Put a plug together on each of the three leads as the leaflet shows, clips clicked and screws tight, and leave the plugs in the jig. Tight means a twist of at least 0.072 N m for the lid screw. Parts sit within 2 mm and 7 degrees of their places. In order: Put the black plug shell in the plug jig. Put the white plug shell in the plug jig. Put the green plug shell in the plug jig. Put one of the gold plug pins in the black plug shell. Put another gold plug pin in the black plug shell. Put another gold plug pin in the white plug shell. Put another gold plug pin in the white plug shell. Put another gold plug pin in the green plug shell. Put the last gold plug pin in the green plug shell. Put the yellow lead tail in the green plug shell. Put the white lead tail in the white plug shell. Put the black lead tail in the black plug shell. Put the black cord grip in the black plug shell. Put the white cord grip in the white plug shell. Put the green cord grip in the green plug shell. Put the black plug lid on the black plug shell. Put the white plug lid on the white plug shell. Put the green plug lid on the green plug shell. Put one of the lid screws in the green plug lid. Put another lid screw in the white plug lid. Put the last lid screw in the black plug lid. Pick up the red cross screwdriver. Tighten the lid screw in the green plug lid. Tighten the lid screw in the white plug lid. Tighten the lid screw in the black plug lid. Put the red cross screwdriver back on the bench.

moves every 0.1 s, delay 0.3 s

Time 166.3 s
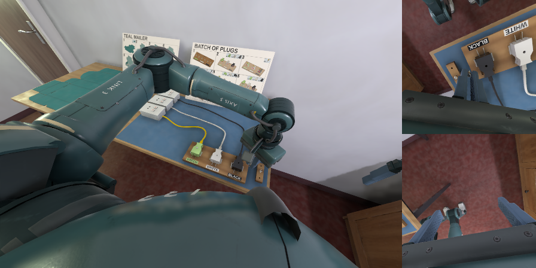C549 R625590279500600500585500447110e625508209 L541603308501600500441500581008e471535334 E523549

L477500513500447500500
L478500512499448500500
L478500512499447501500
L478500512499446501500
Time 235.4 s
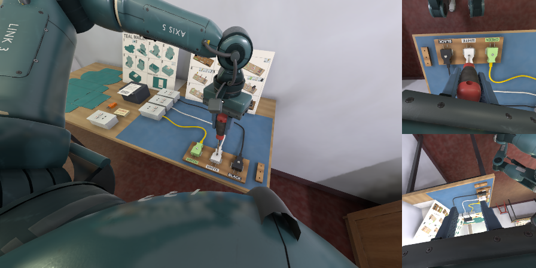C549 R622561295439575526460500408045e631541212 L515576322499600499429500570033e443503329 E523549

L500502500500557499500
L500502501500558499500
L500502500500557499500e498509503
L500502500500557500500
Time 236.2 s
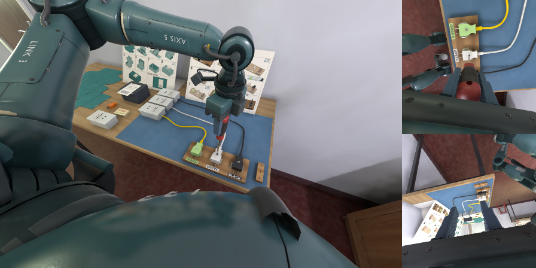C549 R622561295439575526460500408045e631541212 L515576322498600501574501567033e442511332 E523549

L501502500500556500500
L500502501499556500500
L500502501499557500500e497509502
L500502500500554500500
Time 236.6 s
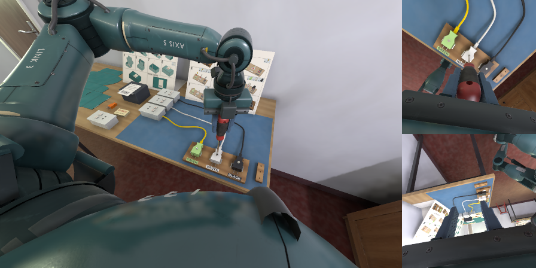C549 R622561295439575526460500408045e631541212 L515576322499600502600501491033e442515334 E523549

L500502500500535500500
hold
hold
hold
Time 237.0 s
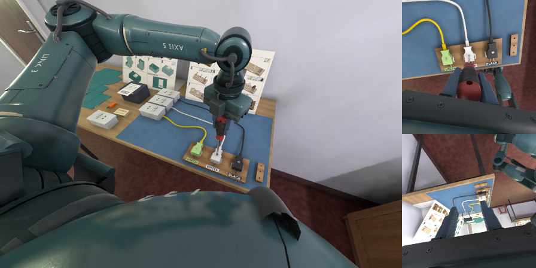C549 R622561295439575526460500408045e631541212 L516576322500600502566501425033e441518334 E523549

L499501500500495499500
L499499500500489499500
L500498500500482500500
L500497500500474500500
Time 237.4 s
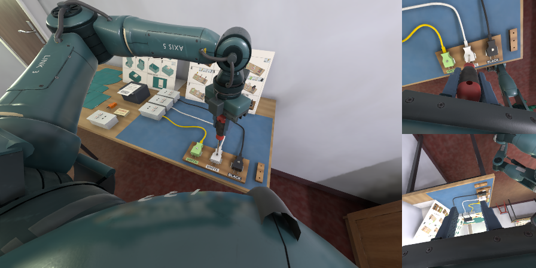C549 R622561295439575526460500408045e631541212 L516576322501600502563501422033e441518335 E523549

L500498500500462500500e501491498
L500499500499450500500
L500500501499444500500
L500500500500444500500e502491497
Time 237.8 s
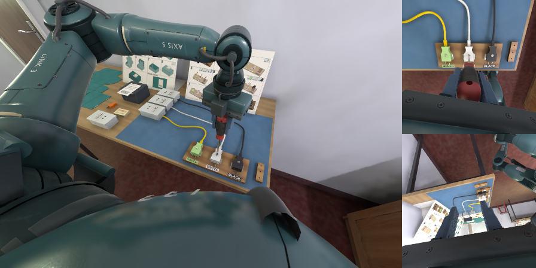C549 R622561295439575526460500408045e631541212 L515575322501600502584501446033e441518334 E523549

L500499500500444500500
L500499500500443500500
L500500500499443500500e501490497
L500500500500443500500
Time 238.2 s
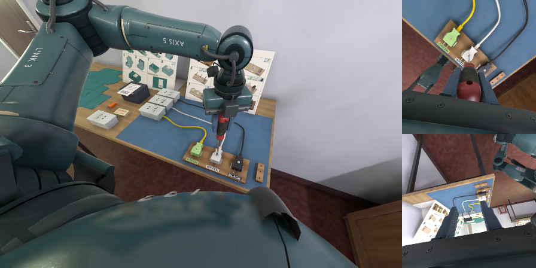C549 R622561295439575526460500408045e631541212 L515575322499600502597501524033e442514333 E523549

L500499500500443500500
L500500500500443500500e501490496
L500500501500443500500
L500500500499443500500
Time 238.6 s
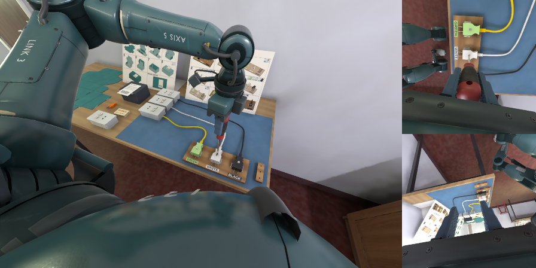C549 R622561295439575526460500408045e631541212 L515575322498600500547500588033e442510332 E523549

L500499500499443500500e500487494
L500500500500443500500
L500499500500443500500
L500500500500443500500
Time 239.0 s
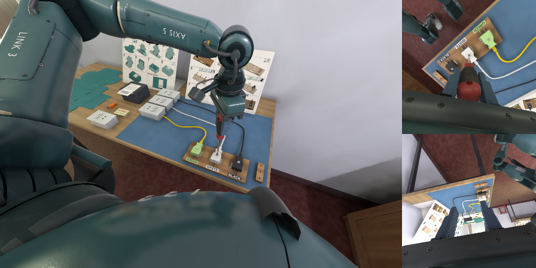C549 R622561295439575526460500408045e631541212 L515575322499600498466501594033e442506330 E523549

L500500500499443500500
L500500499499443500500e503485491
L500499500499443500500
L500500500500444501500
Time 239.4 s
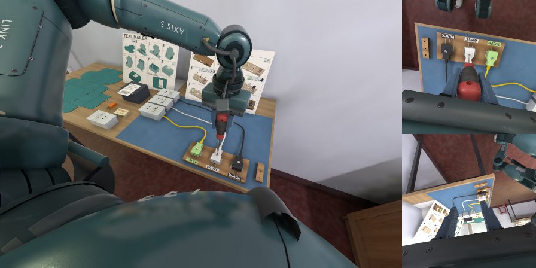C549 R622561295439575526460500408045e631541212 L515575322501600499407501537033e442501328 E523549

L499502499500444501500
L499504499500447500500
L500503500500466500500
L500502501500491500500
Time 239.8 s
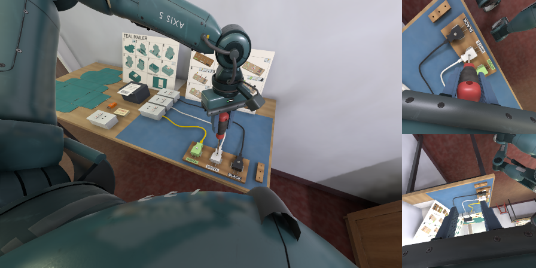C549 R622561295439575526460500408045e631541212 L515575322501600499410501456033e444494324 E523549

L500502501500521500500e499505504
L500502501500544500500
L500502501500554500500
L500502501500556500500
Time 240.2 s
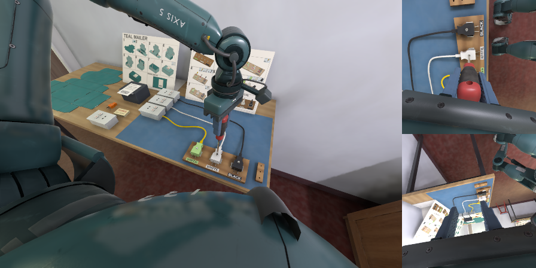C549 R622561295439575526460500408045e631541212 L515576322502600500431501427033e445491322 E523549

L500502501500557499500
L500502501500558499500e497514508
L500502500501557499500
L500502500501557499500
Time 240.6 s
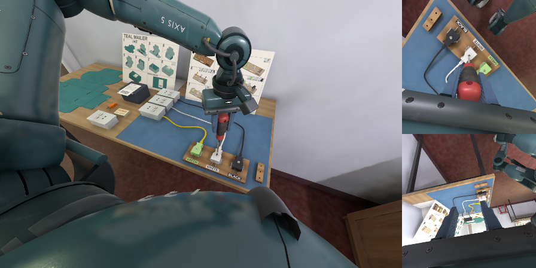C549 R622561295439575526460500408045e631541212 L515576322500600498400500496033e444497326 E523549

L500502501500557500500
L501502501500557500500
L500502500500557499500e499511505
L500502500500556499500
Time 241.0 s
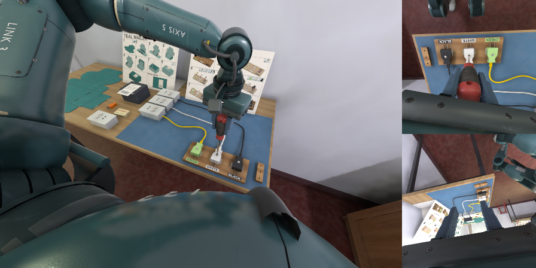C549 R622561295439575526460500408045e631541212 L515576322499600499428500570033e443502329 E523549

L500502500500557499500
L500502500500558500500
L500502500500557500500e498510504
L500502500500557499500
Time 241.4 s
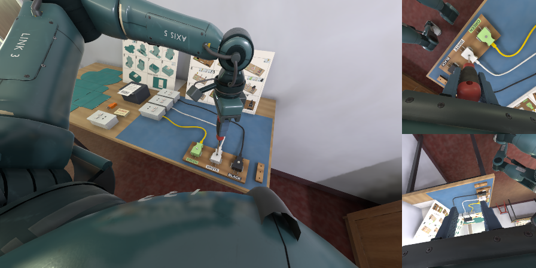C549 R622561295439575526460500408045e631541212 L515576322498600500502500600033e443507331 E523549

L500502501500557499500
L500502501500557500500
L500502500500557500500e499508502
L500502500500557500500
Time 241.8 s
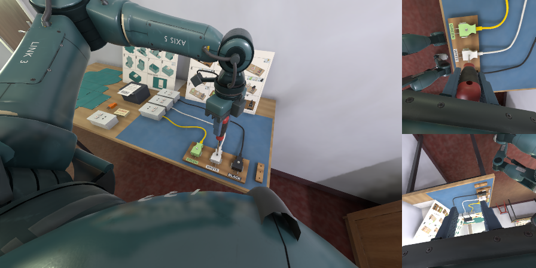C549 R622561295439575526460500408045e631541212 L515576322498600502574500567033e442511332 E523549

L500502500500557500500
L500502501500557500500
L500502501500557500500e497508502
L500502501500553500500
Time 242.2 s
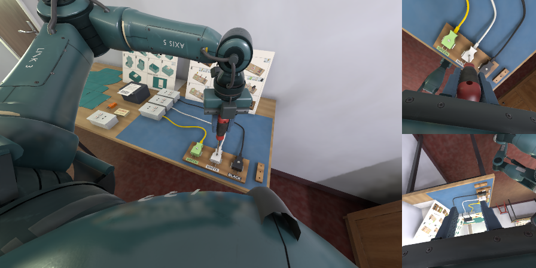C549 R622561295439575526460500408045e631541212 L515576322499600503600501491033e442514334 E523549

L500502501500534500500
hold
L500502500500503500500
hold
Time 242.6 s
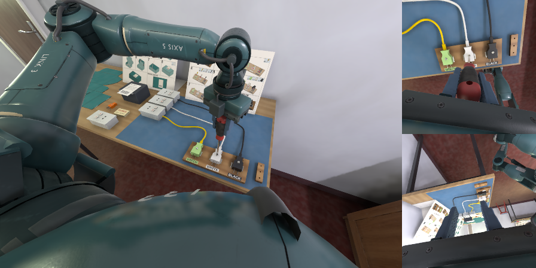C549 R622561295439575526460500408045e631541212 L515576322501600502566501425033e441518334 E523549

L500502500500500500500
L500501501499495500500
L500499501499489500500
L499498501500482499500
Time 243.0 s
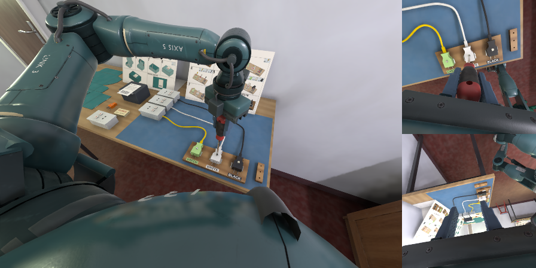C549 R622561295439575526460500408045e631541212 L516576322501600502562501422033e441518335 E523549

L499497500500475499500
L500498500500462500500e501492498
L500499500500450501500
L500499500500444500500
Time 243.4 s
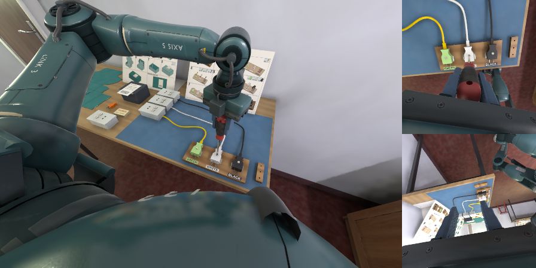C549 R622561295439575526460500408045e631541212 L515576322501600502577501436033e441518334 E523549

L500500500499443499500e501490497
L500500500499442500500
L500500500500443500500
L500500500500443500500
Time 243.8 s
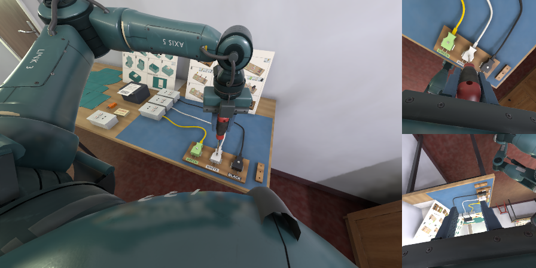C549 R622561295439575526460500408045e631541212 L515575322500600502600500503033e441515334 E523549

L500500500500444500500e501490496
L500499500500444500500
L500499500500444500500
L500499500499442500500e501489496
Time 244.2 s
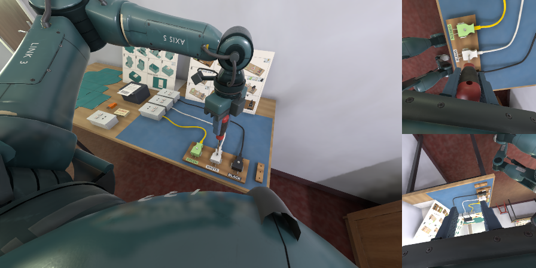C549 R622561295439575526460500408045e631541212 L515576322499600501564500577033e442511333 E523549

L500500500499442500500
L500500500500444500500
L500500500500443500500e501488494
L500500500500443500500
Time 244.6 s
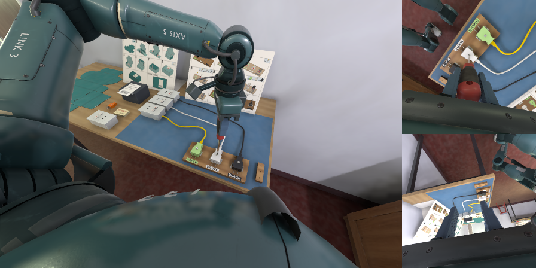C549 R622561295439575526460500408045e631541212 L515575322499600499486501599033e442507331 E523549

L500499500500444500500
L500500500499444500500e502486492
L500500500499443500500
L500499500500443500500
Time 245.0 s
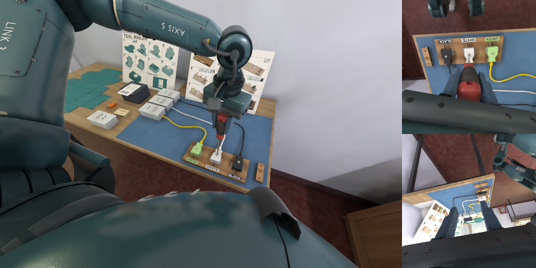C549 R622561295439575526460500408045e631541212 L515576322500600499417501556033e442502328 E523549

L500500499500443500500
L500502499499443500500
L500504500499447500500e508484490
L500503500500466500500e506488492
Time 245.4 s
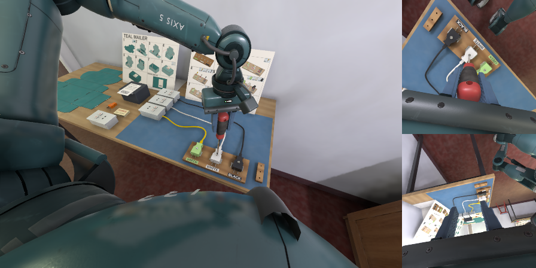C549 R622561295439575526460500408045e631541212 L515575322501600499403501475033e443496325 E523549

L500502500500491500500
L500502500500521500500
L500502501500544500500
L500502501500555500500
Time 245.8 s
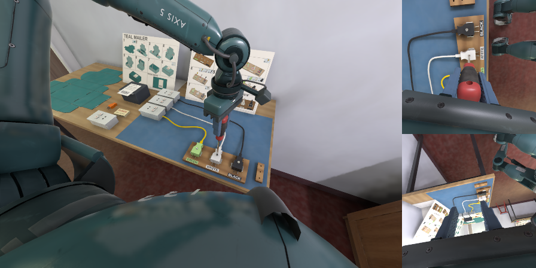C549 R622561295439575526460500408045e631541213 L515576322502600500435501424033e445490321 E523549

L500502501500556500500
L500502500501557500500
L500502501500557499500e496514508
L500502501500557499500
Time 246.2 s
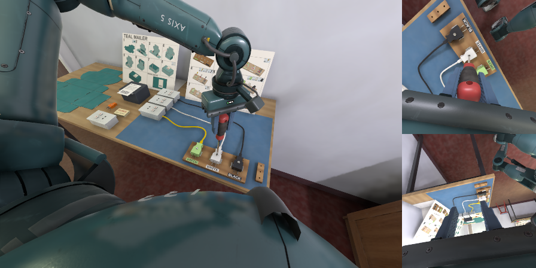C549 R622561295439575526460500408045e631541212 L515576322501600498403500475033e444495324 E523549

L500502501500557499500
L500502500501557499500
L500502501500557499500e498513506
L500502501500558499500
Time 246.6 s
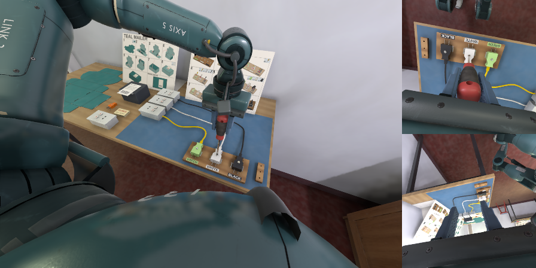C549 R622561295439575526460500408045e631541212 L515576322499600498416500554033e443501328 E523549

L500502501500557499500
L500502500501557499500e499510504
L500502500500557499500
L500502500500557500500
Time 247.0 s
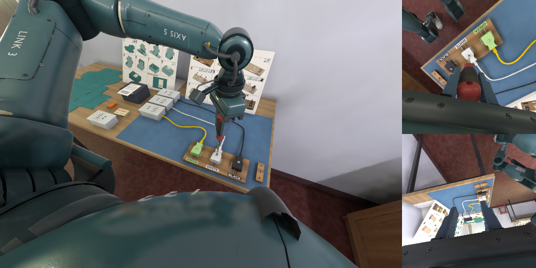C549 R622561295439575526460500408045e631541212 L515576322498600499482501598033e443506330 E523549

L500502500500557500500
L500502500500558500500e498509503
L500502500500557499500
L500502500500556500500
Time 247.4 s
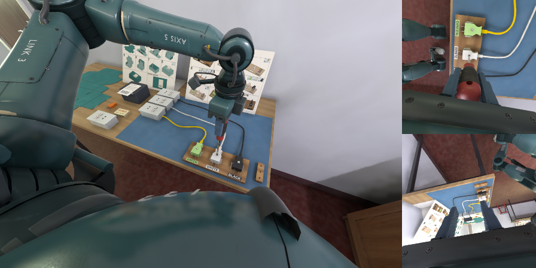C549 R622561295439575526460500408045e631541212 L515576322498600501559500581033e443510332 E523549

L500502501500557500500
L500502501499558500500e497509503
L500502501500557500500
L500502500500556500500
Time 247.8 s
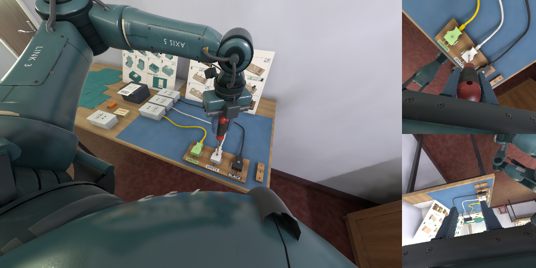C549 R622561295439575526460500408045e631541212 L515576322499600503599501512033e442514333 E523549

L500502500500553500500
L500502501500534500500
hold
hold
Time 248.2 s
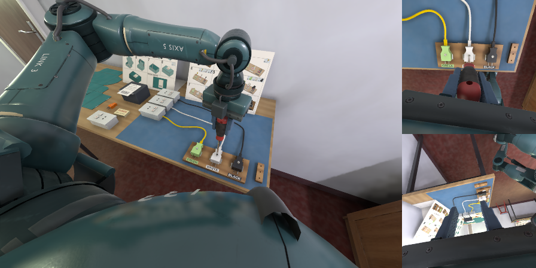C549 R622561295439575526460500408045e631541212 L516576322500600502577501436033e441518334 E523549

hold
L500501501499496500500e499497499
L500499501499491500500
L500498501500492500500
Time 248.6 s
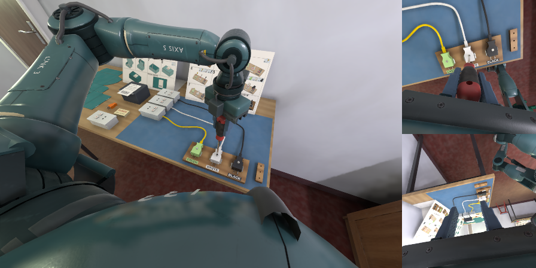C549 R622561295439575526460500408045e631541212 L516576322501600502562501422033e441519335 E523549

L500496500500494500500
L500497500500488500500
L500499500500478500500
L499500500500463500500
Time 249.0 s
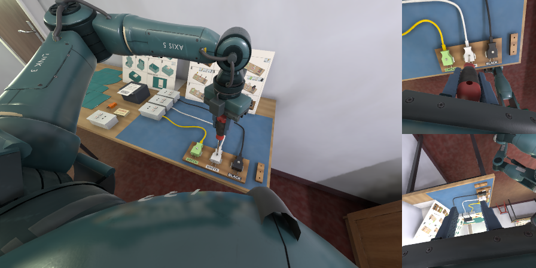C549 R622561295439575526460500408045e631541212 L516576322500600501570501428033e441518334 E523549

L499500500500450500500e500492498
L499500500500445500500
L500500500500443500500
L500500500499443500500e500490497
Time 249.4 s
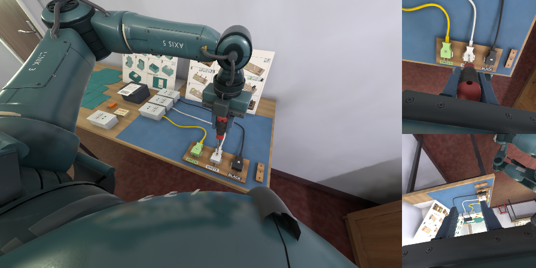C549 R622561295439575526460500408045e631541212 L515575322500600502593501463033e441517334 E523549

L499500500499443500500
L499500500500443500500
L500500499500443500500e501490496
L501499499500443500500
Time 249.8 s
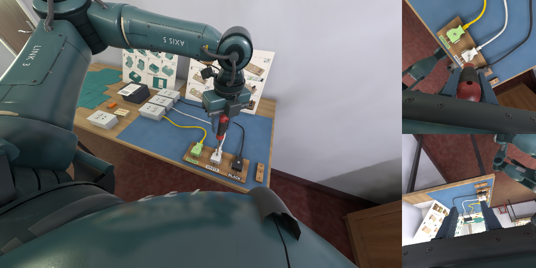C549 R622561295439575526460500408045e631541212 L515576322499600501590501544033e442513333 E523549

L500499500500442500500
L500500500500443500500e500490496
L500500500500443500500
L500500499500443500500e501487494
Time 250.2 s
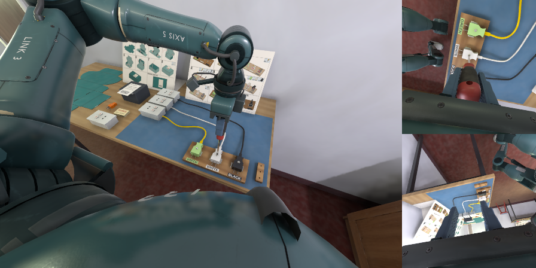C549 R622561295439575526460500408045e631541212 L515575322499600500528500596033e442509331 E523549

L500500499499443500500
L500500500499443500500
L501499500500443500500e503486493
L501499500500444500500
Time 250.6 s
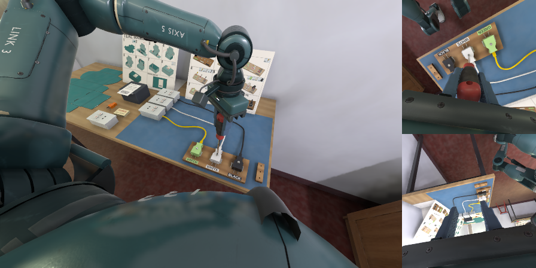C549 R622561295439575526460500408045e631541212 L515575322500600499447500585033e442504329 E523549

L500500499500444500500
L500500500499443500500e504484491
L500500500499444500500
L501501500500443500500
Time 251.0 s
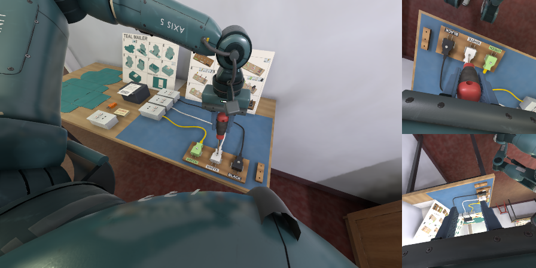C549 R622561295439575526460500408045e631541212 L515575322501600499401501517033e443499327 E523549

L500504500500446501500
L500503500500467500500
L500502500500491500500
L500502500500521500500
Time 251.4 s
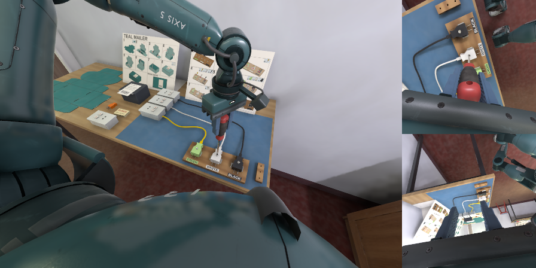C549 R622561295439575526460500408045e631541212 L515576322501600500421501439033e445492323 E523549

L500502500500544500500
L500502501500556500500e494516510
L499502501500559500500
L499502501500558500500
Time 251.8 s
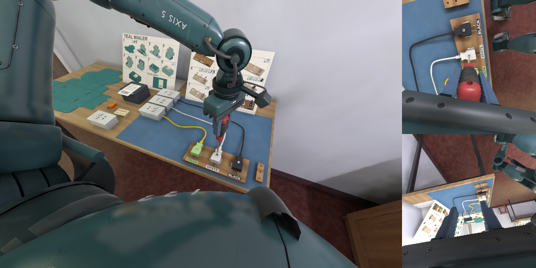C549 R622561295439575526460500408045e631541212 L515577322501600500420501439033e446491322 E523549

L499502500500558499500
L499502501500558499500e496514508
L500502501501559499500
L500502501501559500500
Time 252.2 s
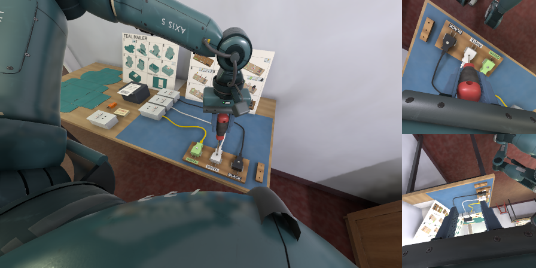C549 R622561295439575526460500408045e631541212 L515576322500600499402500517033e444497326 E523549

L500502501500558500500
L500502501500558499500e497512505
L499502501500559499500
L500502501500558499500
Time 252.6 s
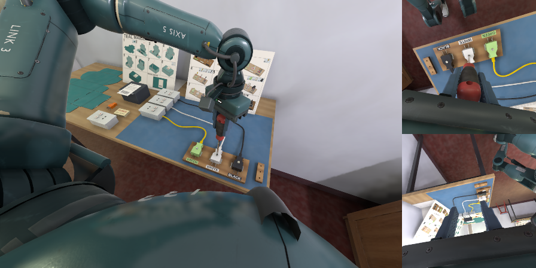C549 R622561295439575526460500408045e631541212 L515576322499600499447500585033e443503329 E523549

L500502501500558499500
L500502500500559499500e498510504
L500502500500555499500
L500502500500535500500
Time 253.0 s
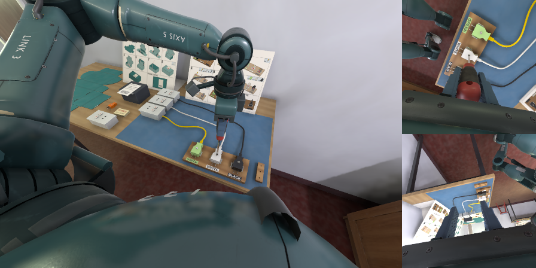C549 R622561295439575526460500408045e631541212 L515576322498600500527501596033e442508331 E523549

hold
L500502500500504500500
hold
L500502500500501500500
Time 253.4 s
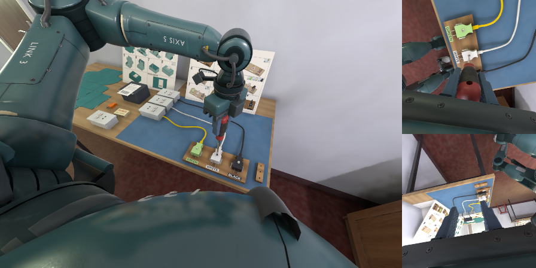C549 R622561295439575526460500408045e631541212 L515576322499600501578500563033e442511332 E523549

L500501500500496500500
L499499501500491499500
L499498501499492499500
L500496500500495500500
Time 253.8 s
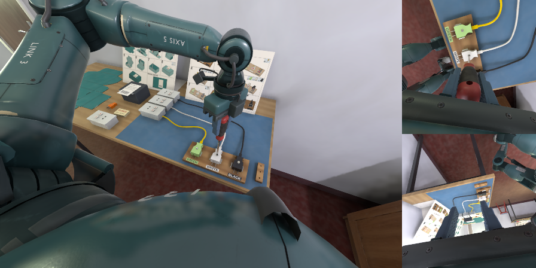C549 R622561295439575526460500408045e631541212 L515576322499600501578500563033e442511333 E523549

L500497500500489500500
L500499500500478500500
L500501500500461500500e501492497
L500501499500448500500
